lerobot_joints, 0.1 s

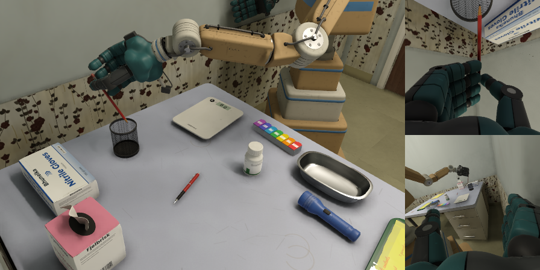R joints -39 57 114 156 -53 -12, 284 -271 193, 50 86 -7, 81 -49 -33, 156, tips 0 -96 181, 43 93 184, 14 93 184, -14 93 184, -43 93 184. L joints 30 53 66 63 -40 -109, 757 585 252, 88 -1 -48, 3 100 4, 0, tips 0 31 182, 43 8 168, 14 8 168, -14 8 168, -43 8 168. Torso joints 411. Camera 448 1404 714, 3 -79 -62, -100 -6 3
{"right_j1.pos": -39.4, "right_j2.pos": 57.4, "right_j3.pos": 114.3, "right_j4.pos": 156.1, "right_j5.pos": -52.8, "right_j6.pos": -11.8, "right_grip.pos": 100, "right_thumb_x.pos": 0.0, "right_thumb_y.pos": -95.8, "right_thumb_z.pos": 180.6, "right_index_x.pos": 42.7, "right_index_y.pos": 92.9, "right_index_z.pos": 183.7, "right_middle_x.pos": 14.2, "right_middle_y.pos": 92.9, "right_middle_z.pos": 183.7, "right_ring_x.pos": -14.2, "right_ring_y.pos": 92.9, "right_ring_z.pos": 183.7, "right_little_x.pos": -42.7, "right_little_y.pos": 92.9, "right_little_z.pos": 183.7, "left_j1.pos": 29.7, "left_j2.pos": 52.8, "left_j3.pos": 66.5, "left_j4.pos": 62.9, "left_j5.pos": -40.5, "left_j6.pos": -108.9, "left_grip.pos": 0, "left_thumb_x.pos": 0.0, "left_thumb_y.pos": 31.3, "left_thumb_z.pos": 182.1, "left_index_x.pos": 42.7, "left_index_y.pos": 8.2, "left_index_z.pos": 168.3, "left_middle_x.pos": 14.2, "left_middle_y.pos": 8.2, "left_middle_z.pos": 168.3, "left_ring_x.pos": -14.2, "left_ring_y.pos": 8.1, "left_ring_z.pos": 168.3, "left_little_x.pos": -42.7, "left_little_y.pos": 8.2, "left_little_z.pos": 168.3, "t1.pos": 411.4}

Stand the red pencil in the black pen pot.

{"right_j1.pos": -39.5, "right_j2.pos": 57.4, "right_j3.pos": 114.3, "right_j4.pos": 156.2, "right_j5.pos": -52.9, "right_j6.pos": -11.9, "right_grip.pos": 100, "right_thumb_x.pos": 0.0, "right_thumb_y.pos": -95.8, "right_thumb_z.pos": 180.6, "right_index_x.pos": 42.7, "right_index_y.pos": 92.8, "right_index_z.pos": 183.7, "right_middle_x.pos": 14.2, "right_middle_y.pos": 92.8, "right_middle_z.pos": 183.7, "right_ring_x.pos": -14.2, "right_ring_y.pos": 92.8, "right_ring_z.pos": 183.7, "right_little_x.pos": -42.7, "right_little_y.pos": 92.8, "right_little_z.pos": 183.7, "left_j1.pos": 31.0, "left_j2.pos": 51.7, "left_j3.pos": 62.8, "left_j4.pos": 68.1, "left_j5.pos": -37.9, "left_j6.pos": -113.8, "left_grip.pos": 0, "left_thumb_x.pos": 0.0, "left_thumb_y.pos": 26.6, "left_thumb_z.pos": 181.1, "left_index_x.pos": 42.7, "left_index_y.pos": 10.0, "left_index_z.pos": 167.3, "left_middle_x.pos": 14.2, "left_middle_y.pos": 10.0, "left_middle_z.pos": 167.3, "left_ring_x.pos": -14.2, "left_ring_y.pos": 10.0, "left_ring_z.pos": 167.3, "left_little_x.pos": -42.7, "left_little_y.pos": 10.0, "left_little_z.pos": 167.3, "t1.pos": 411.4}
